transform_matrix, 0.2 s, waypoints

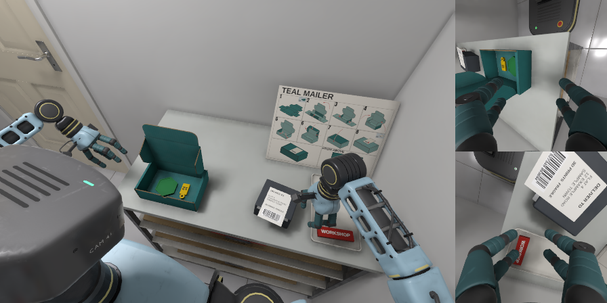R 378 -367 916, 0 1 -100, 92 39 0, 41, tips 19 -28 131, 19 28 131, -19 28 131, -19 -28 131. L 405 304 934, 0 -58 -82, 0 82 -58, 85, tips 19 51 131, 19 -51 131, -19 -50 131, -19 50 131. Base. Camera 47 -204 1548, 61 17 -78, 25 -97 -1
right matrix: -0.386 0.922 -0.002 0.378 0.922 0.386 0.008 -0.367 0.008 0.002 -1.000 0.916; gripper: 0.041; thumb: 0.019 -0.028 0.131; index: 0.019 0.028 0.131; middle: -0.019 0.028 0.131; ring: -0.019 -0.028 0.131
left matrix: -1.000 -0.001 -0.004 0.405 0.001 0.817 -0.577 0.304 0.003 -0.577 -0.817 0.934; gripper: 0.085; thumb: 0.019 0.051 0.131; index: 0.019 -0.051 0.131; middle: -0.019 -0.050 0.131; ring: -0.019 0.050 0.131
base: 0.000 0.000 0.000

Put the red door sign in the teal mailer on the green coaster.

right matrix: -0.144 0.990 -0.004 0.381 0.990 0.144 0.000 -0.439 0.000 -0.004 -1.000 0.911; index: 0.019 0.029 0.131
left matrix: -1.000 -0.001 -0.004 0.405 0.001 0.818 -0.576 0.305 0.004 -0.576 -0.818 0.934; ring: -0.019 0.051 0.131
